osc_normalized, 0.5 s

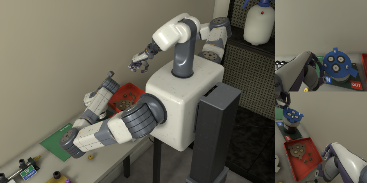R 529 -320 183, 0 0 -100, 90 43 0, 15, tips 17 26 106, 17 68 108, 6 44 74, -10 40 66, -21 39 59. L 536 21 145, 12 -19 -97, -86 -52 0, 6, tips 18 -31 107, 18 -61 109, 7 -45 63, -11 -43 56, -22 -42 51. Base. Camera -473 859 1227, 52 -60 -61, -76 -65 -1

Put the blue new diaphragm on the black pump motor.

[0.000, 0.000, 0.000, 0.000, 0.000, 0.000, 0.69, 0.000, 0.000, 0.000, 0.000, 0.000, 0.000, 0.000, 0.000, 0.000, 0.000, 0.000, 0.000, 0.000, 0.000, 0.000, 0.001, -0.001, -0.057, 0.000, 0.000, 0.000, 1.00, 0.000, 0.000, 0.000, 0.000, 0.000, 0.000, 0.000, 0.000, 0.000, 0.000, 0.000, 0.000, 0.000, 0.000, 0.000, 0.000, 0.000, 0.000]
